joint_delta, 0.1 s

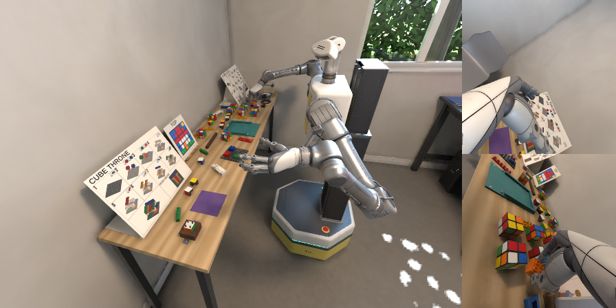R joints 2 93 -8 114 99 -43 -35, 544 -506 67, 22 -13 -97, 63 78 4, 13, tips 15 31 134, 16 72 135, 7 48 68, -11 46 60. L joints -37 37 79 128 -93 48 -94, 299 577 329, 93 -36 5, -36 -92 12, 104, tips 9 10 133, 25 -112 135, 6 -113 135, -11 -113 131. Torso joints 546. Base. Camera 167 1149 711, 29 -77 -56, -95 -30 -7

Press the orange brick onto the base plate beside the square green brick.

R591491481507526425538488t505541480i508458479m500500500r499500500 L500500500500500500501500 B500500500
